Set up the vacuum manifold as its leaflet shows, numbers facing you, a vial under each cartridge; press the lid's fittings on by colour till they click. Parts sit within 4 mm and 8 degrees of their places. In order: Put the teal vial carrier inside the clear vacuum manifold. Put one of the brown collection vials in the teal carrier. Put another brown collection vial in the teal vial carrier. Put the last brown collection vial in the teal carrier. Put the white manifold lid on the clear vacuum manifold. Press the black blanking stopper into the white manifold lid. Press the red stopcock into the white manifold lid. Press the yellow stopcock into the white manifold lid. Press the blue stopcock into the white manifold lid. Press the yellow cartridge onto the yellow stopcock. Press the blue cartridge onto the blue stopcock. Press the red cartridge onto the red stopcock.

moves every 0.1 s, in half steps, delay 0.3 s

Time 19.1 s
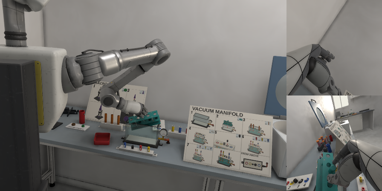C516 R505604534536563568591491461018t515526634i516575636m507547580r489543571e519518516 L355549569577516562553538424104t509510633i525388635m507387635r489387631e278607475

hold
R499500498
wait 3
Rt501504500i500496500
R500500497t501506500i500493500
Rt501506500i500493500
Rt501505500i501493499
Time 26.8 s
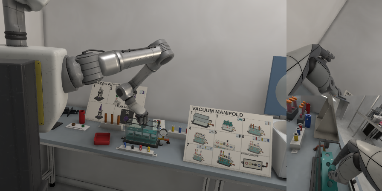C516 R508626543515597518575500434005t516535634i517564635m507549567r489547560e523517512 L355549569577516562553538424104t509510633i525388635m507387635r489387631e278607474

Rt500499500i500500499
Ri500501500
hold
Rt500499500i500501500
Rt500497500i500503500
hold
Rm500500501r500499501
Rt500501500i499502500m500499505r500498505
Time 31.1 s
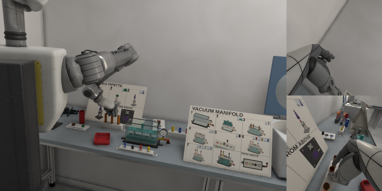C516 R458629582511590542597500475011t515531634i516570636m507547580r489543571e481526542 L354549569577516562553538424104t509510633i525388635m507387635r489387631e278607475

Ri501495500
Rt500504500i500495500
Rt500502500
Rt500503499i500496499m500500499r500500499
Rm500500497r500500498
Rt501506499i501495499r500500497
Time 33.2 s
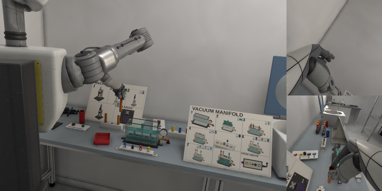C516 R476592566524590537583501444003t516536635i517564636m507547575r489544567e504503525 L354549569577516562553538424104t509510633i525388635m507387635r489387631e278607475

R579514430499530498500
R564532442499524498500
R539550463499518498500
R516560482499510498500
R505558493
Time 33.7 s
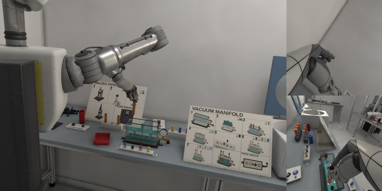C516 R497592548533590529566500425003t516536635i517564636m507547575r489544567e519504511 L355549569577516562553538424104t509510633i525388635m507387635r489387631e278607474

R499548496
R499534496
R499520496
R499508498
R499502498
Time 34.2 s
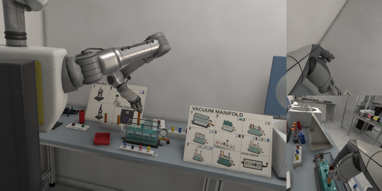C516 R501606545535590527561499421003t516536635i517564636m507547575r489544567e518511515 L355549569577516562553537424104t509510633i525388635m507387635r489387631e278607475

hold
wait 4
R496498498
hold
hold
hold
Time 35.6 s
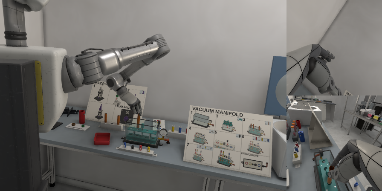C516 R501609545536590526562499421003t516536635i517564636m507547575r489544567e517512517 L355549569577516562553538424104t509510633i525388635m507387635r489387631e278607475

R499512498
R499506498t500504499i501495498r500500499
hold
hold
hold
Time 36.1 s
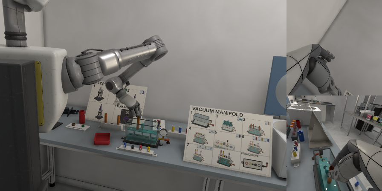C516 R500613545537589525561497421003t516536635i517564636m507547575r489544567e515514519 L355549569577516562553537424104t509510633i525388635m507387635r489387631e278607475

R499516498
R499532498503500500500
R499542496
R499540496
R499534496
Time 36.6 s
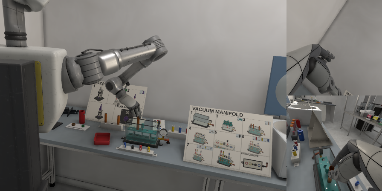C516 R500615545537589526561498421003t516536635i517564636m507547575r489544566e515516520 L355549569577516562553538424104t509510633i525388635m507387635r489387631e278607475

R499524498
R499512498
hold
hold
hold
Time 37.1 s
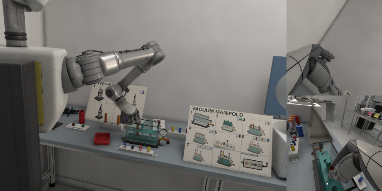C516 R500624545537589526561498421003t516536635i517564636m507547575r489544566e513521523 L355549569577516562553538424104t509510633i525388635m507387635r489387631e278607475

Rt500502499i500498499
Rt500499500i500499500
Ri500501500
hold
Rt500499500i500501500
Ri500502500
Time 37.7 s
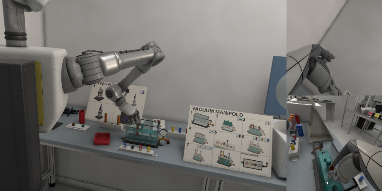C516 R500625545536589527561498421005t516534635i517564636m507547575r489544566e513521523 L355549569577516562553538424104t509510633i525388635m507387635r489387631e278607475

Rt499495500i499505500
Rt499497500m500500502r500499502
Rr500499504
Rm500500502
Rm500500502r500500503
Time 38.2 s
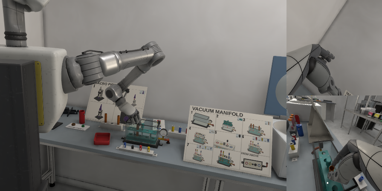C516 R500625545536589527561498421011t515531635i517569636m507547575r489544566e513521523 L355549569577516562553538424104t509510633i525388635m507387635r489387631e278607475

Rt500500499m500500502
Rm499500502
Rm499500502
R500488497
R500472497m500500501
R494454502
R486438511500496503500
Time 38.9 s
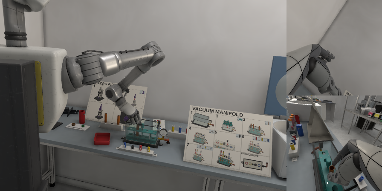C516 R500624545536589526561498421012t515531634i517570636m506547579r489543571e513521522 L355549569577516562553538424104t509510633i525388635m507387635r489387631e278607475

R468442534498490504500
R446462560497484505500
R428486580494482505500e439500552
R422502587494480505500e427510560
R424514583495480507500e429520556
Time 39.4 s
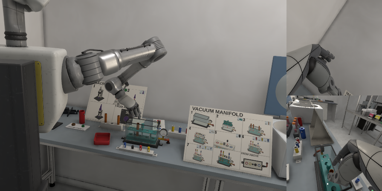C516 R496613549533590527565499424012t515531634i517570636m507547580r489543571e512514522 L355549569577516562553538424104t509510633i525388635m507387635r489387631e278607475

R428522577497480505500e430524550
R435528569497482505500
R444534561497484505500
R457540546499486506500
R476546527501488504500
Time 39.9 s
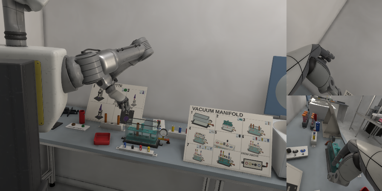C516 R477615571524593527577498436012t515530634i517570636m507547580r489543571e494519535 L354549569577516562553537424104t509510633i525388635m507387635r489387631e278607475

R489544512t500501500
R498536501
R500522497500498500500
R500510497
hold
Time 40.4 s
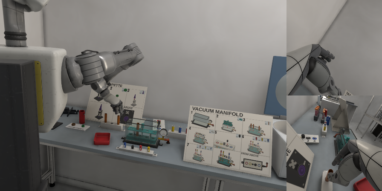C516 R469626580519594527582500443011t515531634i517570636m507547580r489543571e487527540 L354549569577516562553537424104t509510633i525388635m507387635r489387631e278607475

R500500497
hold
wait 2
Ri500497499
R502500499t500504501i500494500
hold
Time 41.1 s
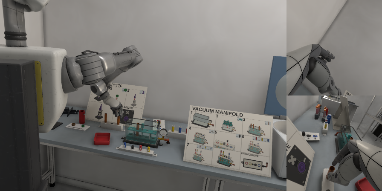C516 R469629580519594527583499444010t515531634i517570636m507547580r489543571e486528540 L354549569577516562553538424104t509510633i525388635m507387635r489387631e278607475

Rt501504500i501495500
Rt501506500i501494500
Rt501504500
Rt500505499i500495499m500500499r500500499
Ri500496498m500500497r500500498
Rr500500497
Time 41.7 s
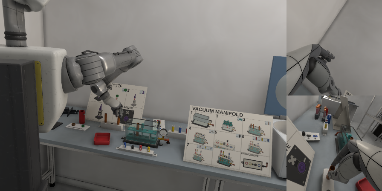C516 R469629580519594527583499444003t516536635i517564637m507547580r489543571e486528540 L354549569577516562553538424104t509510633i525388635m507387635r489387631e278607475

R500496497m500500497
R500482497m500500497r500501498
R500466497
R500446497500502500500
R505428496500506500500
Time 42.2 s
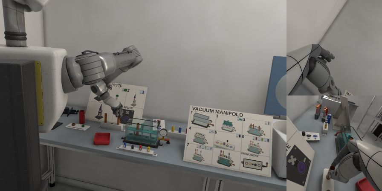C516 R469628580519594527583499444003t516536635i517564636m507547576r489544568e487527540 L354549569577516562553537424104t509510633i525388635m507387635r489387631e278607475

R519418485500512500500
R536414471500520500500
R555420457500524500500
R569432449500526500500
R575442443500526500500
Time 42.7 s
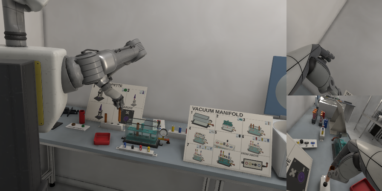C516 R472610577521594526578500437003t516536635i517563636m507547575r489544567e494516535 L354549569577516562553537424104t509510633i525388635m507387635r489387631e278607475

R580450440499526498500
R581456438499526498500e558470442
R583462437499526498500e559478439
R583466437499526498500e559482433
R586474435497526500500
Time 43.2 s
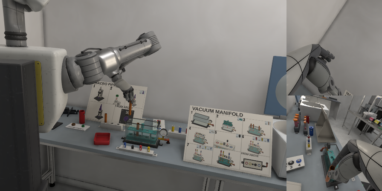C516 R492596563525594521562501422003t516536635i517563636m507547575r489544567e511507521 L355549569577516562553538424104t509510633i525388635m507387635r489387631e278607475

R586480435497526500500
R586488435499526498500
R581506438499524498500
R572524443499522498500
R546546462499518498500
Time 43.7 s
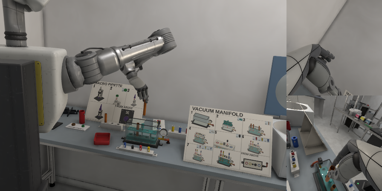C516 R514590547529595514544500410003t516536635i517563636m507547575r489544567e526504502 L355549569577516562553538424104t509510633i525388635m507387635r489387631e278607475

R522560482500512500500
R505562493
R499552496
R497538497502500499500
R497526497e489508522
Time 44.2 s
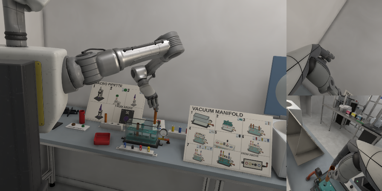C516 R525602539531595510531500405003t516536635i517563636m507547575r489544567e531509497 L355549569577516562553537424104t509510633i525388635m507387635r489387631e278607475

R497514497
R497504500
hold
hold
hold
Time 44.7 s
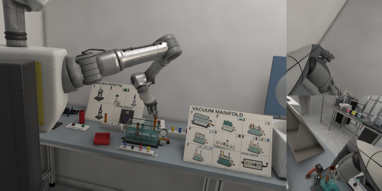C516 R525609539532594510531500405003t516536635i517563636m507547575r489544567e530511500 L355549569577516562553538424104t509510633i525388635m507387635r489387631e278607475

R496504495
R496510495
R497512497
R497512500
R497512497
R497512497
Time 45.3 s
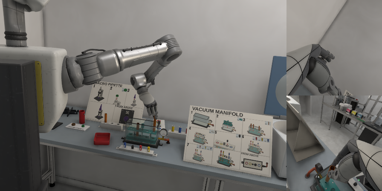C516 R525610539531594510531500405003t516536635i517563636m507547575r489544567e529512501 L355549569577516562553538424104t509510633i525388635m507387635r489387631e278607475

hold
R499500498
hold
hold
R499516498
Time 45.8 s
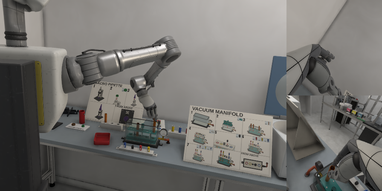C516 R525613539531594510531500405003t516536635i517563636m507547575r489544567e529514502 L355549569577516562553538424104t509510633i525388635m507387635r489387631e278607475

R499534498502500499500
R499542498
R497540497
R497532497
R499522496
R499512496
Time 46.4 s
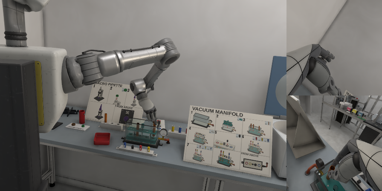C516 R525620539532594511531500405003t516536635i517563636m507547575r489544567e528518505 L355549569577516562553538424104t509510633i525388635m507387635r489387631e278607475

hold
hold
hold
hold
Rt500503499i501497499r500500499
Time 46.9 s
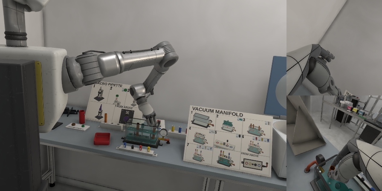C516 R525625539532594511531500405003t516536635i517563636m507547575r489544567e527520507 L355549569577516562553538424104t509510633i525388635m507387635r489387631e278607475

Rt500501500i500499500r500500499
Rt500499500i500501500r500500501
Rr500500501
Rt500499500i500501500
Rt500499500i500502500
Rt499497500i499504500
Rt499495500i499506500m500500502r500500501
